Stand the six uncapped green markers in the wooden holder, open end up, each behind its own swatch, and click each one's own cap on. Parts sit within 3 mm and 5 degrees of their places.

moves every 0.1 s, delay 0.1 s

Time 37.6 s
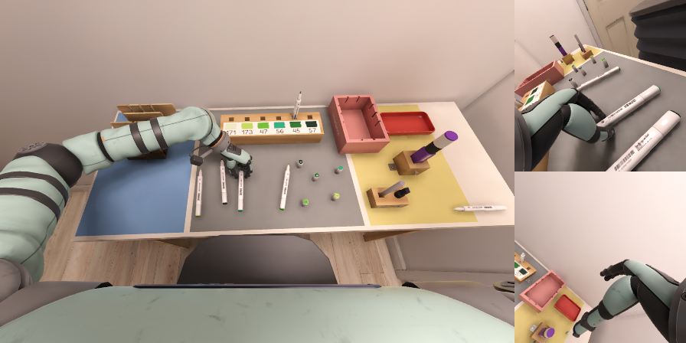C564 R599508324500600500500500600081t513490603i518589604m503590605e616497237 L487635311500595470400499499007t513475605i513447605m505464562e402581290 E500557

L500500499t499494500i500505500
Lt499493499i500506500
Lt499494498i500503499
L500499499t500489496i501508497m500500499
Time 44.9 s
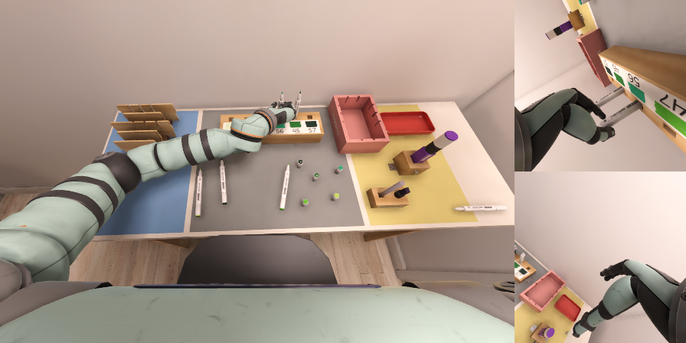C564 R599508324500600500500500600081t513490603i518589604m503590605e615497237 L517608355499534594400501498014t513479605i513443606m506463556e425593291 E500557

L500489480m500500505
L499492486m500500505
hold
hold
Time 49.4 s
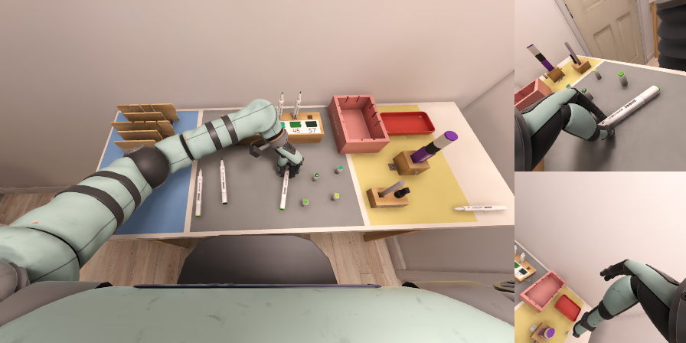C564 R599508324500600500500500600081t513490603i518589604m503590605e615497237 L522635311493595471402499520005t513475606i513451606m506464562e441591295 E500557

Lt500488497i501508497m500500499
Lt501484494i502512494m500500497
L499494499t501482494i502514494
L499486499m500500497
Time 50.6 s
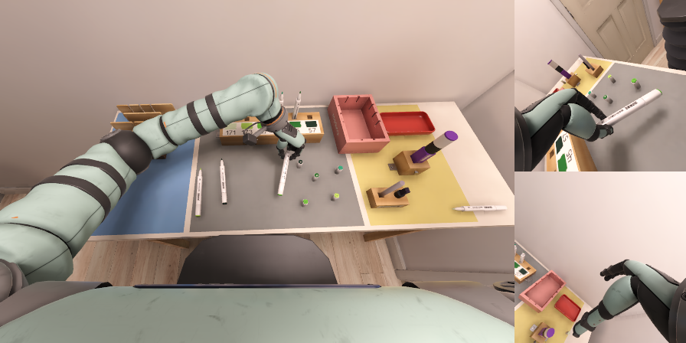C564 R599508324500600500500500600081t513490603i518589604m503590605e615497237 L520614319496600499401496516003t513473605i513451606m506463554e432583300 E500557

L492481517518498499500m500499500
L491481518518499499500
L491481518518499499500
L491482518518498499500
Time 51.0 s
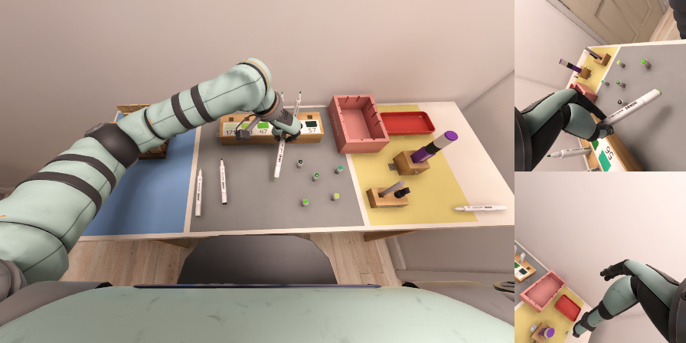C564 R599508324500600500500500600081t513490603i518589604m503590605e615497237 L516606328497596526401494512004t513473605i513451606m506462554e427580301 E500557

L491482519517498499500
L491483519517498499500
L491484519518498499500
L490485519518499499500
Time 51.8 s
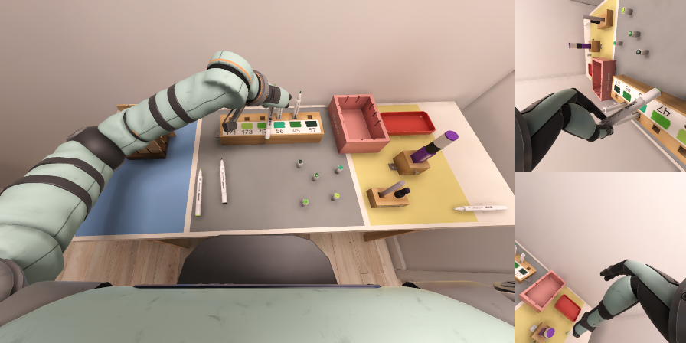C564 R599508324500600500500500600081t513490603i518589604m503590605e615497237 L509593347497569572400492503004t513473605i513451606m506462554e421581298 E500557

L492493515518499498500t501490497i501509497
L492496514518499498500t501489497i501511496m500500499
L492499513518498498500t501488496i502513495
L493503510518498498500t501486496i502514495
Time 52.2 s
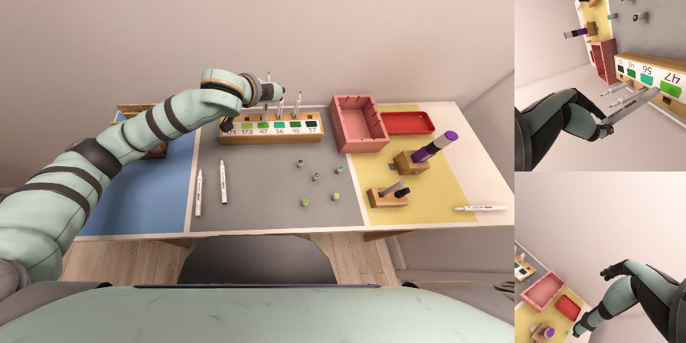C564 R599508324500600500500500600081t513490603i518589604m503590605e615497237 L505591354497548588400495499003t513473605i513451606m506462553e418587294 E500557

L495510506516498498500t502485495
L497514502514498498500t502484495i503515494
L498509500508499498500
L499502499503500499500t501486496i502514495
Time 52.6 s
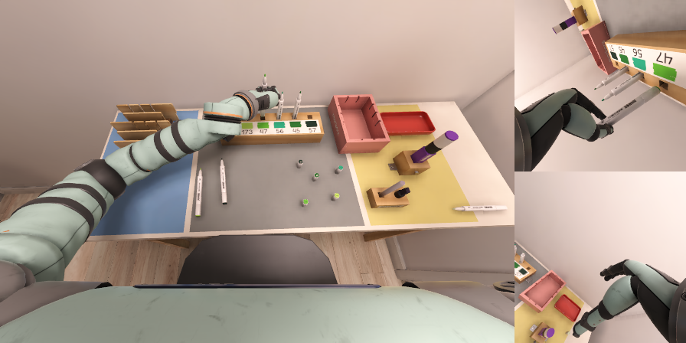C564 R599508324500600500500500600081t513490603i518589604m503590605e615497237 L504595356496531595400498496003t513473605i514451606m506462553e417595287 E500557

L499499499t501490497i501510497
Lt501492498i501507498
Lm500500501
L498499500498501499500i501509497
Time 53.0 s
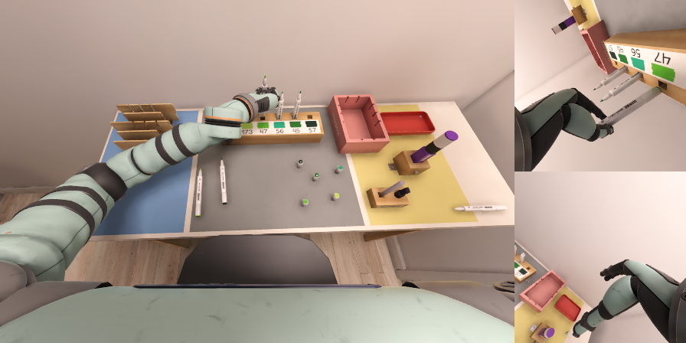C564 R599508324500600500500500600081t513490603i518589604m503590605e615497237 L504595356496530595400498496004t513473605i514451606m506462553e417595287 E500557

L497500501497501498500
L498501500498501498500
L499502499
L499504499
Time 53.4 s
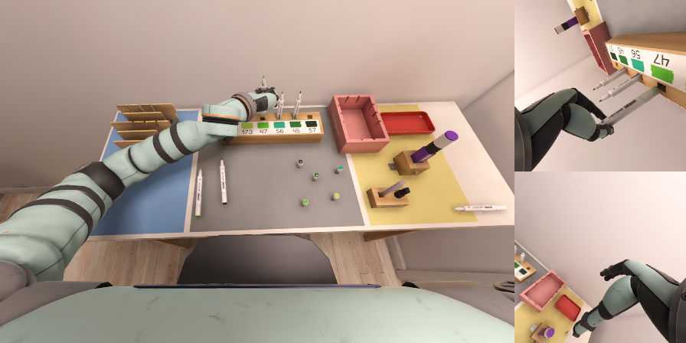C564 R599508324500600500500500600081t513490603i518589604m503590605e615497237 L504597357498533594400501498004t513473605i513451606m506462554e416594287 E500557

L499505499
L499504499
L499504499
hold
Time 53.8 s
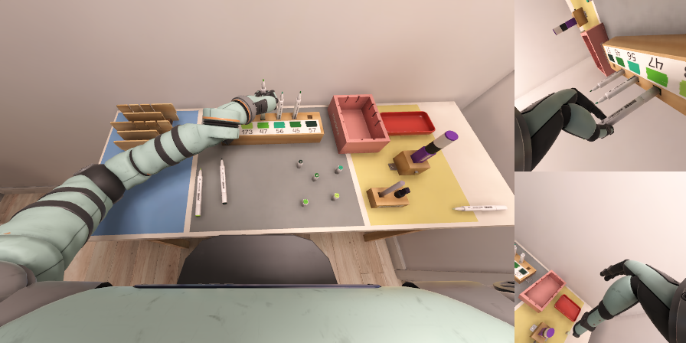C564 R599508324500600500500500600081t513490603i518589604m503590605e615497237 L504599357498533594400501498004t513473605i513451606m506462554e416596286 E500557

hold
hold
L499505499
L499512499
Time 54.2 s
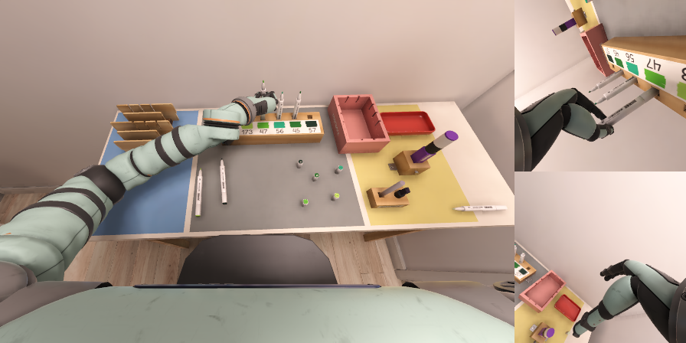C564 R599508324500600500500500600081t513490603i518589604m503590605e615497237 L504601357498533594400500498004t513473605i513451606m506462554e416596285 E500557

L499516499
L499516499
L499513499
L499508499
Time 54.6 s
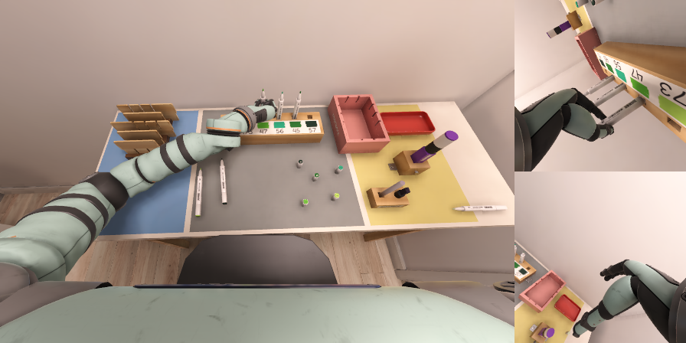C564 R599508324500600500500500600081t513490603i518589604m503590605e615497237 L504608357498533594400500498004t513473605i513451606m506462554e417599282 E500557

L499503499
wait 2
L499499499t500496499i500504499
Lt501500500i500501500
Lt500501500i500499500
Lt500502500i500499500
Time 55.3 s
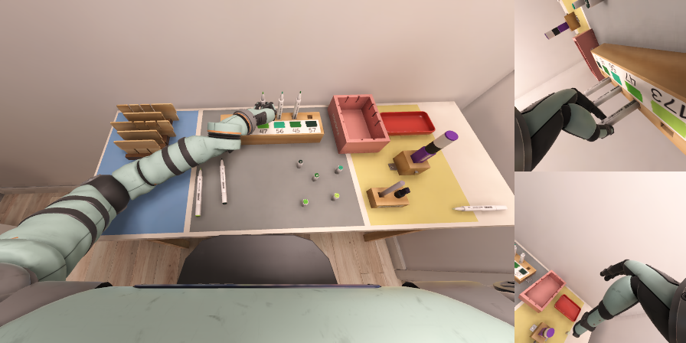C564 R599508324500600500500500600081t513490603i518589604m503590605e615497237 L504609357498533594400500498006t514474605i513450606m506462554e417600282 E500557

L499497499t500502500i500498500
L499496498t500503500i500497500
L499495494t500507499i500492499m500500502
L499493488t500505499
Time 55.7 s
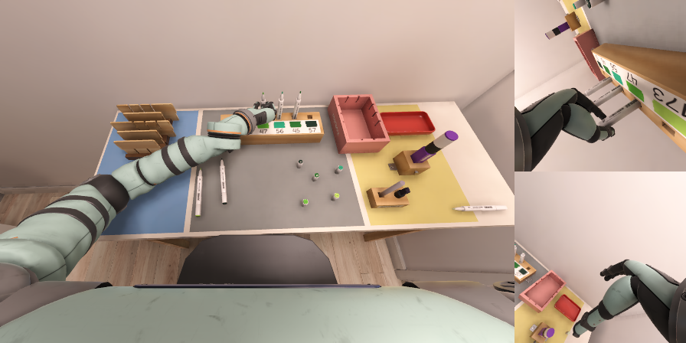C564 R599508324500600500500500600081t513490603i518589604m503590605e615497237 L504608356498533594400500498011t513478605i513447606m506462555e417600282 E500557

L500490482t500503499m500502504
L500489479m499500505
L499492486t500499500m499500505
Lm500500504
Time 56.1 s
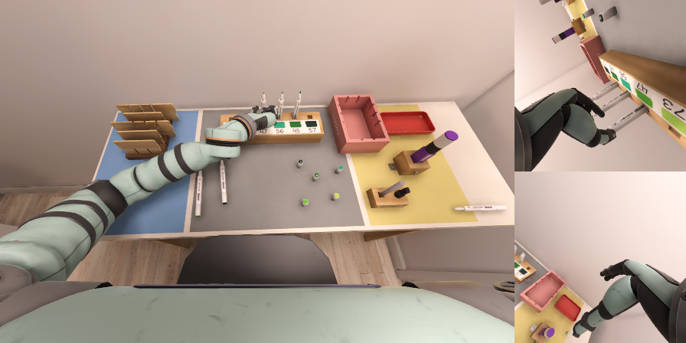C564 R599508324500600500500500600081t513490603i518589604m503590605e615497237 L504605349498533594400500498016t513481604i513441605m505463560e416602280 E500557

Lm500500502
Lt499500500m500500501
hold
hold
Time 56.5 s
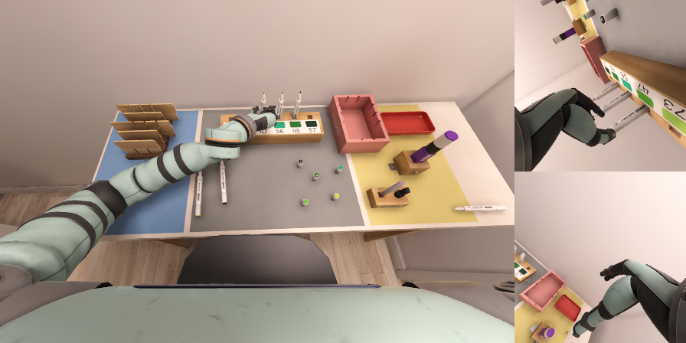C564 R599508324500600500500500600081t513490603i518589604m503590605e615497237 L504605349498533594400500498015t513480604i513441605m505463562e416601279 E500557

hold
hold
hold
hold
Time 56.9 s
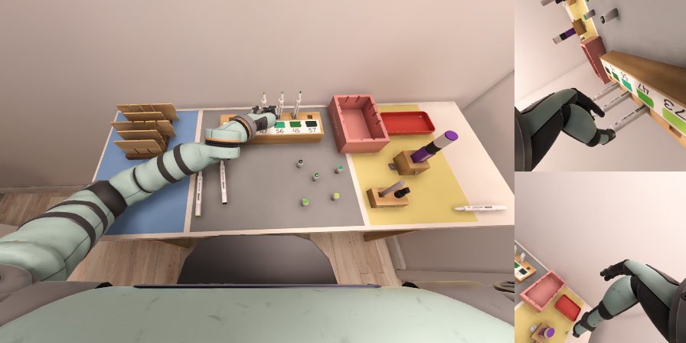C564 R599508324500600500500500600081t513490603i518589604m503590605e615497237 L504605349498533594400500498015t513480604i513441605m505463562e416601279 E500557

L496498494492499499500
L492497488485499499500
L490498487482499500500
L488500488482499500500
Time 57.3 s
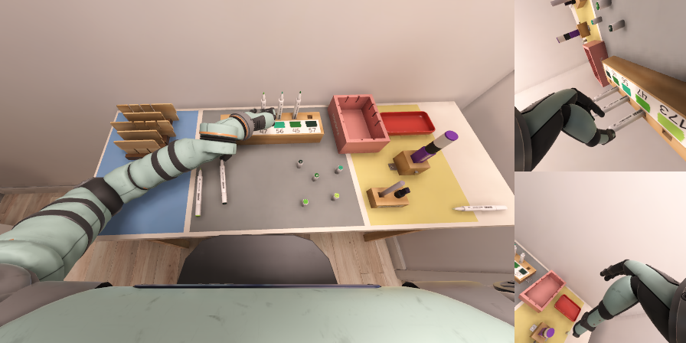C564 R599508324500600500500500600081t513490603i518589604m503590605e615497237 L501605345497550587400501496015t512480604i513441605m505463562e414599281 E500557

L486502488481499499500
L486503488481499499500
L485503487481499499500
L484504487481499499500
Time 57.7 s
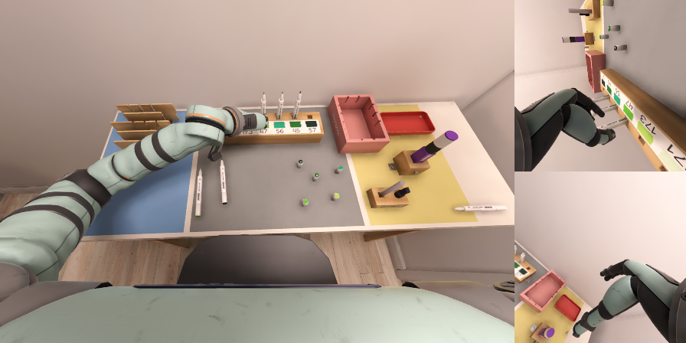C564 R599508324500600500500500600081t513490603i518589604m503590605e615497237 L496608339497572569400501494015t512480604i513441605m505463562e409594283 E500557

L484505487481499499500
L483505486481499499500
L483505486481499499500
L483506486481499499500
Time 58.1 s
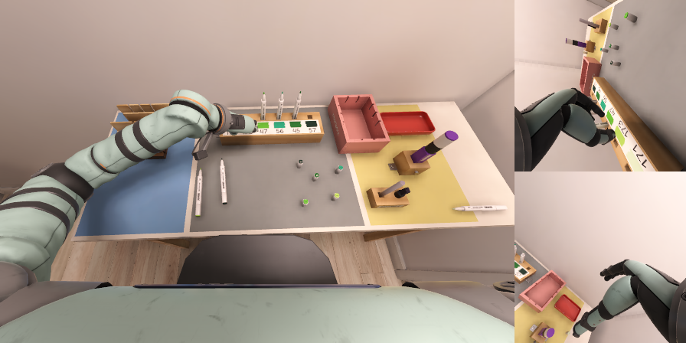C564 R599508324500600500500500600081t513490603i518589604m503590605e615497237 L489611333497589546400500493015t512480604i513441605m505463562e402588284 E500557

L483507486481499499500
L484507485481498498500
L484507485481498498500
L484507486481499499500
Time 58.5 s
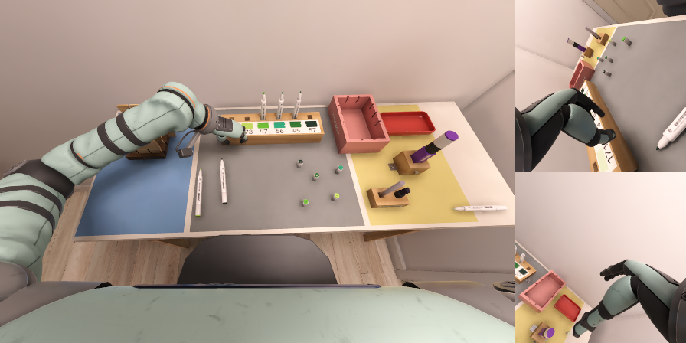C564 R599508324500600500500500600081t513490603i518589604m503590605e615497237 L482615326499598519400501490015t512480604i513441605m505463562e396584283 E500557

L484508486481499499500
L485509486481498498500
L486509487481498498500
L488510488482498498500
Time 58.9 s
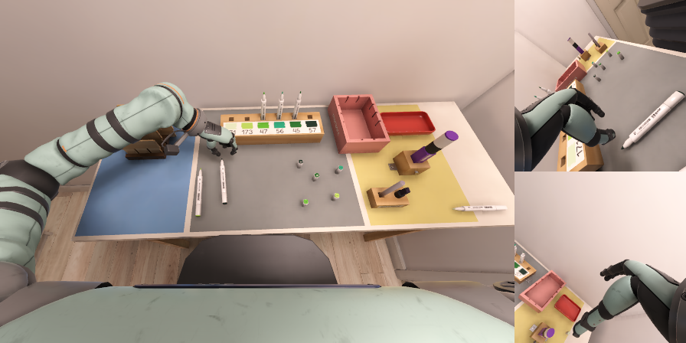C564 R599508324500600500500500600081t513490603i518589604m503590605e615497237 L475619319501600490401500488015t512480604i513441605m505463562e393582281 E500557

L490513490484499498500
L493515493486499498500
L496509495492499499500
hold
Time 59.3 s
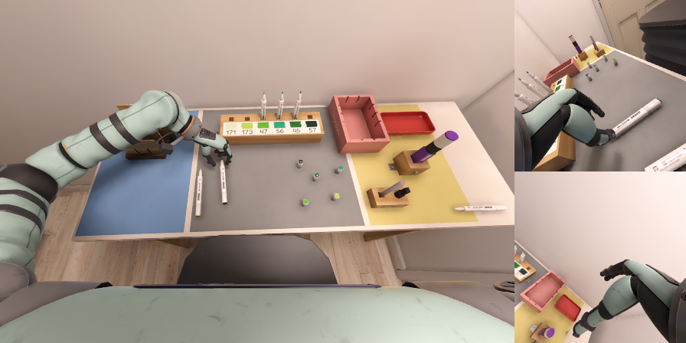C564 R599508324500600500500500600081t513490603i518589604m503590605e616497237 L472625315504596471401500486015t512480604i513441605m505463562e392583279 E500557

L499499499
hold
L500499499500500500500
hold
L500499500
L500500500
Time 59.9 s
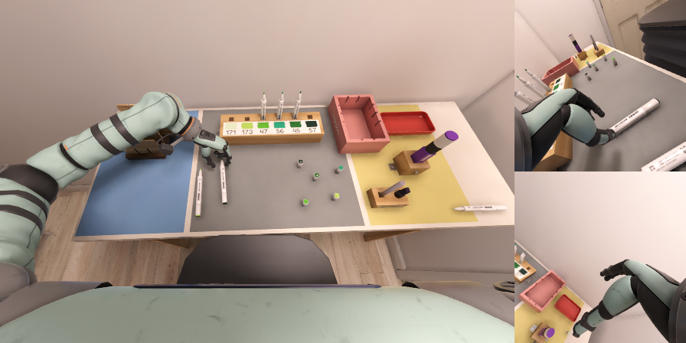C564 R599508324500600500500500600081t513490603i518589604m503590605e615497237 L472625316504595471401500486015t512480604i513441605m505463562e393583280 E500557

hold
L500499499
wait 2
L500507499
L501516499
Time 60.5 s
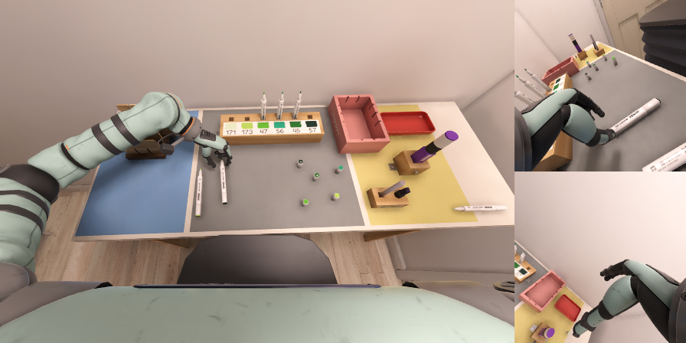C564 R599508324500600500500500600081t513490603i518589604m503590605e615497237 L473626316504596471401500486015t512480604i513441605m505463562e393584279 E500557

L501517499
L500515499500501500500t500498500i499502500
L499511499t500495500i499504500
L500505499i500504500
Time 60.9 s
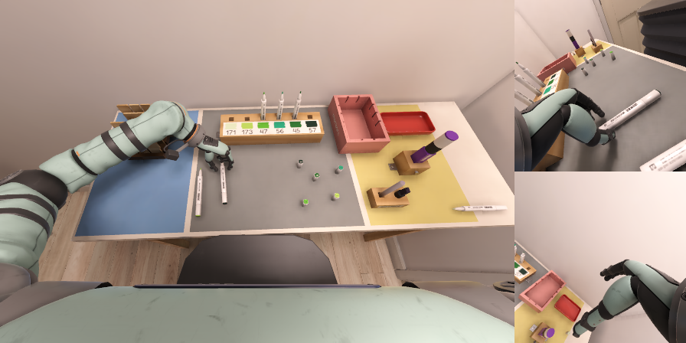C564 R599508324500600500500500600081t513490603i518589604m503590605e615497237 L473633316504595470401500487014t513479604i513442605m505463562e395588278 E500557

L500501499t500496500i500505500
Lt500496500i500505500
L499499499t500496500i500505500
Lt500496500i501505500
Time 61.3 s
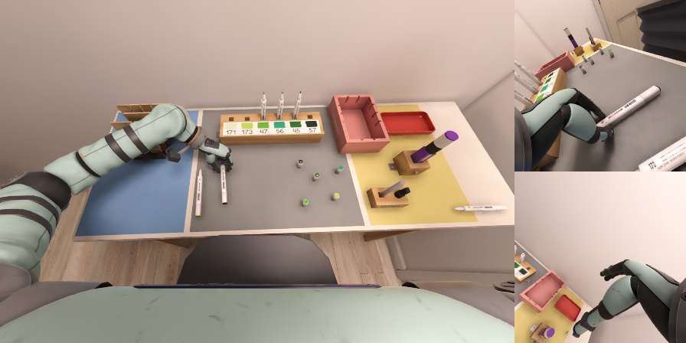C564 R599508324500600500500500600081t513490603i518589604m503590605e615497237 L473635316504595470401500487006t513474604i513447605m505463562e395588278 E500557

Lt500496500i501505500
Lt500497499i500504499
L500498499t501492497i501508497m500500498
L500493499t501487495i502513495m500500497
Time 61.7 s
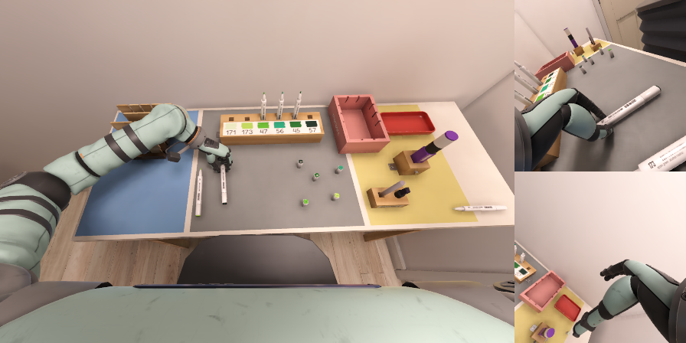C564 R599508324500600500500500600081t513490603i518589604m503590605e615497237 L473635316504595470401500487004t513473605i513450606m505463562e395588278 E500557

L499486499
L499477499t501490497i502509497m500500497
L501470499501500500500t500494499i501506498
L508470501506499502500m500500497
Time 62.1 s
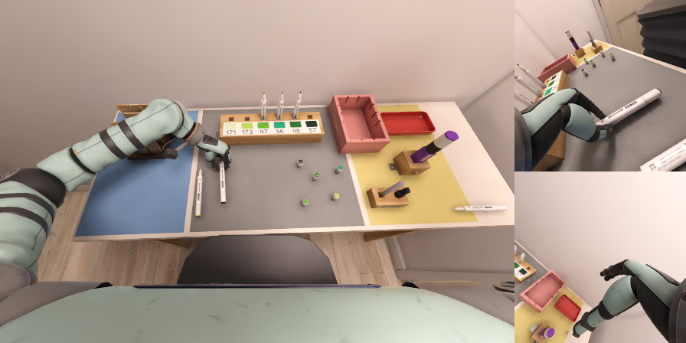C564 R599508324500600500500500600081t513490603i518589604m503590605e615497237 L473627315504596471401500487003t513472604i514450605m505463558e393583280 E500557

L516471503511499505500t501492498i501508498e505490512
L524473505515499506500t501493498i501506498m500500497
L530476507517500506500
L534478509518501506500t501494498
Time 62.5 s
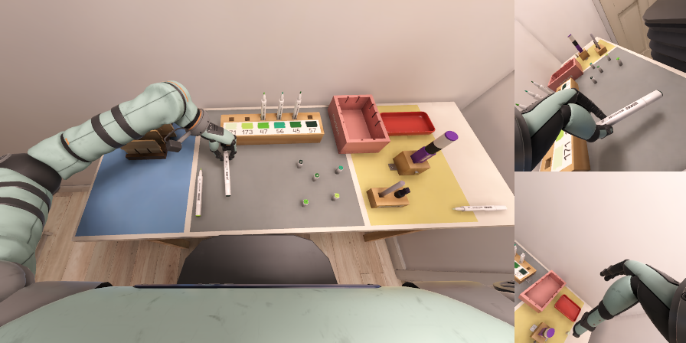C564 R599508324500600500500500600081t513490603i518589604m503590605e616497237 L481616318497599489401495485003t513472604i513450605m505463555e398579287 E500557

L536479511518501506500
L537480512518501506500t501493498
L537480513518501505500t501492498i501508498
L537480514518502504500t501490497i501509497m500499499
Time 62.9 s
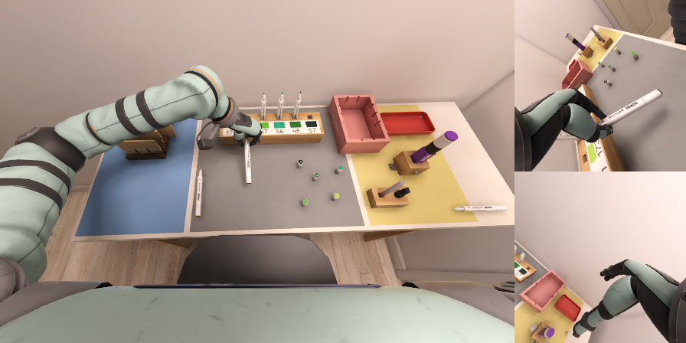C564 R599508324500600500500500600081t513490603i518589604m503590605e615497237 L497607325487598516402489484003t513472604i513450605m505463554e412574299 E500557

L537481515519502504500t501489497i501511497e540494516
L537481516519502504500t502488496i502512495m500499499e540495513
L536482516519503503500t502487496i503513495m500500499
L534483517519504503500i502513495
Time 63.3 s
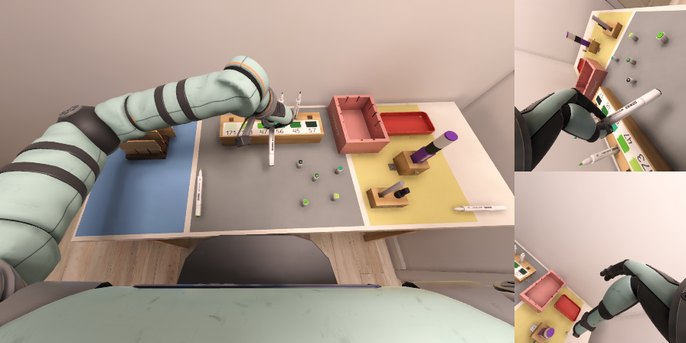C564 R599509324500600500500500600081t513490603i518589604m503590605e615497237 L513599333482589542402487484003t513472604i513450605m505462553e429571305 E500557

L533483518519504502500
L531484519519504501500
L529485519519505501500
L526487519519505500500
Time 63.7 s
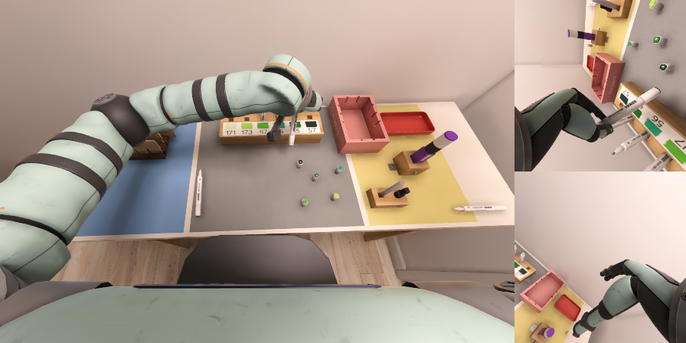C564 R599509324500600500500500600081t513490603i518589604m503590605e615497237 L528592342482573566402488486003t513472604i513451605m505462553e442568307 E500557

L523489520519505499500
L520492519519505498500
L517494518519505497500
L512501517518505496500
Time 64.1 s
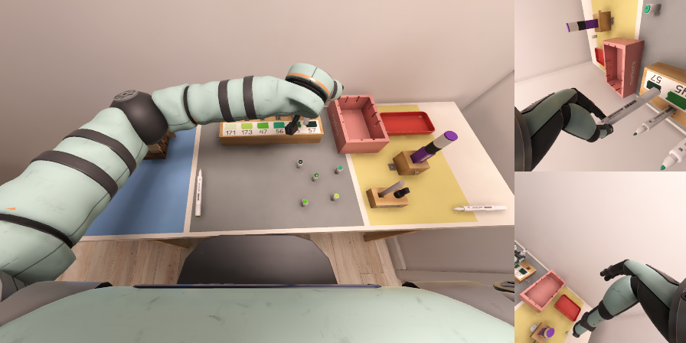C564 R598509324500600500500500600081t513490603i518589604m503590605e615497237 L539587352488551585401493490003t513472604i513451605m505462553e449568306 E500557

L508508515517505495500
L503519510513504495500
L500527505509503497500
L499519502t501488496i502510496
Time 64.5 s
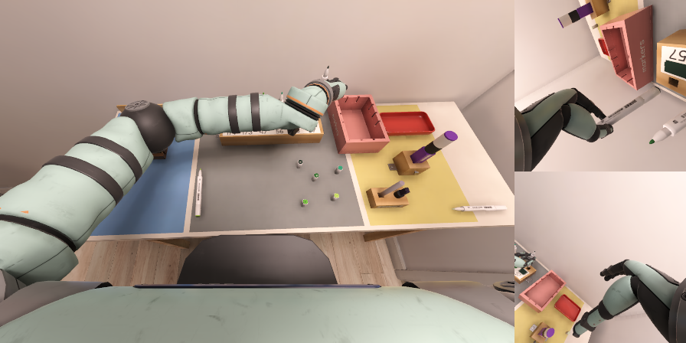C564 R598509324500600500500500600081t513490603i518589604m503590605e615497237 L543592358496532595400501496003t513472604i513451605m505462553e449575303 E500557

Lt500493498i501506498
Lt500494498i501505498
Lm500500501
hold
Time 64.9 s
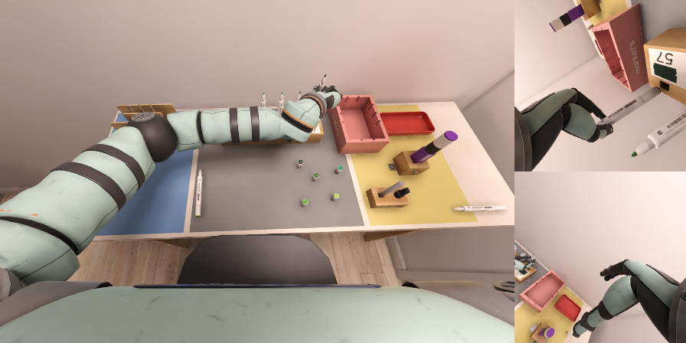C564 R598508324500600500500500600081t513490603i518589604m503590605e615497237 L543596358497530595400501497004t513472604i513450605m505462553e449576303 E500557

hold
L498498499
L497498500
hold
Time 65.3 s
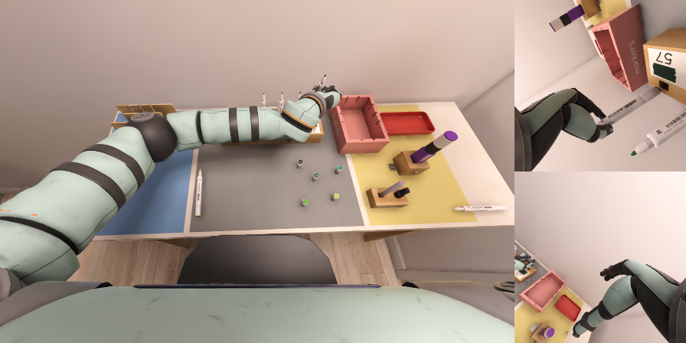C564 R598509324500600500500500600081t513490603i518589604m503590605e615497237 L542596358497530595400501497003t513472604i513449605m505462554e448576303 E500557

hold
hold
L499498499498501499500
L499499500495501499500
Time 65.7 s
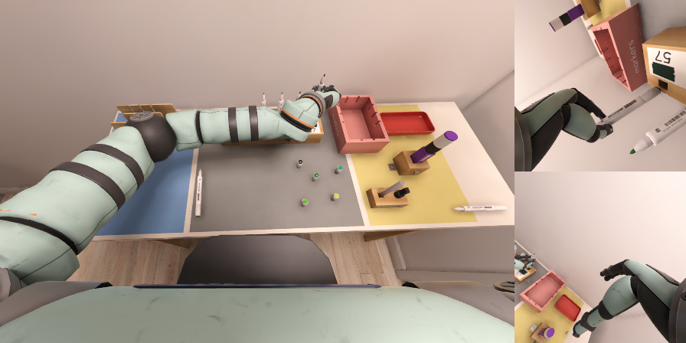C564 R598509324500600500500500600081t513490603i518589604m503590605e615497237 L542596358498531595400502497003t513472604i513449605m505462554e448576303 E500557

L499501500496501500500
L499502500
L499503499
L499504498
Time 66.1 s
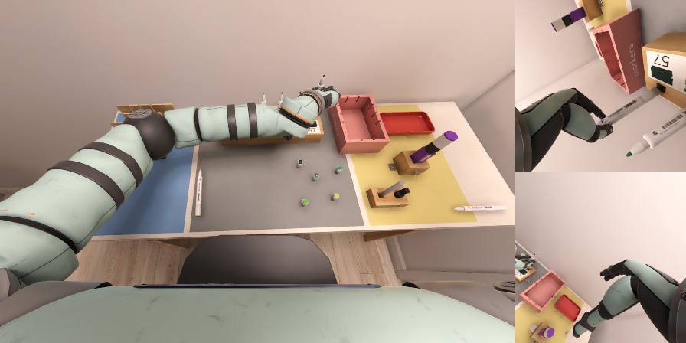C564 R598509324500600500500500600081t513490603i518589604m503590605e615497237 L542597359499535594400501498004t513472604i513449605m505462554e448576303 E500557

L499504499
L499504499
hold
hold
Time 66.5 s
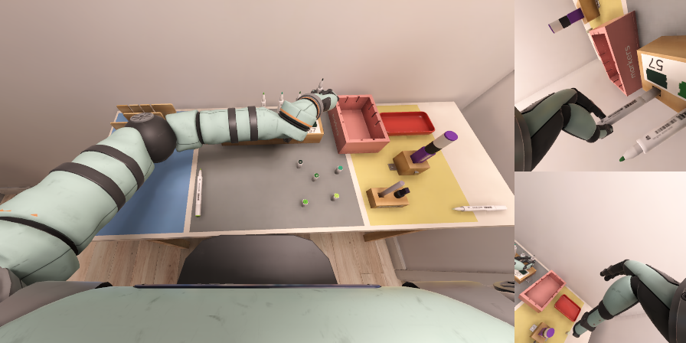C564 R598508324500600500500500600081t513490603i518589604m503590605e615497237 L542600359499535594400502498004t513472604i513449605m505462554e448577303 E500557

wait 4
L500499498
hold
L499498499
hold
L499499499
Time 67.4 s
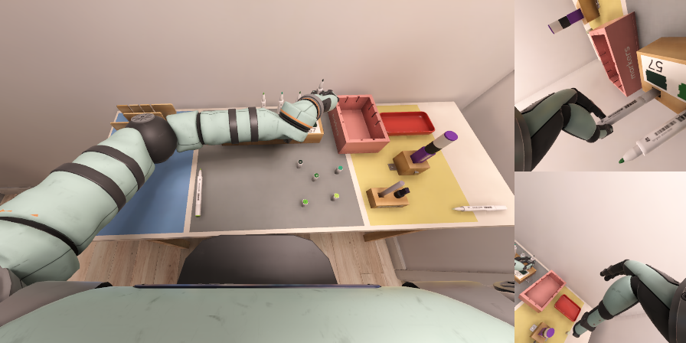C564 R598509324500600500500500600081t513490603i518589604m503590605e615497237 L543600359499535594400502498004t513472604i513449605m505462554e448577303 E500557

L499505499e501500500
L499511499
L499515499
L499516498
